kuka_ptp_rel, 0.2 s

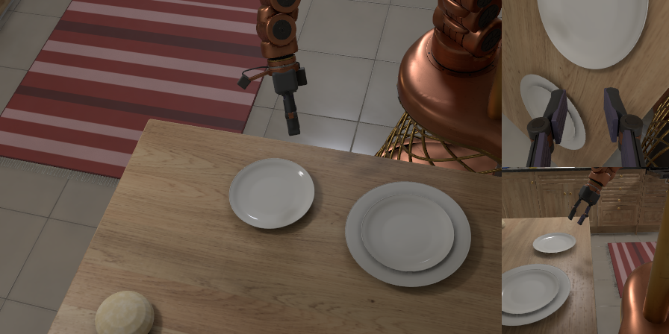R joints -52 7 31 24 -26 18 19, 388 373 143, -27 52 -81, 25 -77 -58, 36. Torso joints 497. Camera 50 1401 1447, 25 -55 -80, -95 -28 -10

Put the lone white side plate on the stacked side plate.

PTP_REL {A1 -1.80, A2 2.17, A3 3.01, A4 -3.46, A5 7.10, A6 2.63, A7 -16.96}
GRIP(30.5)
SET_torso({t1 0.8})
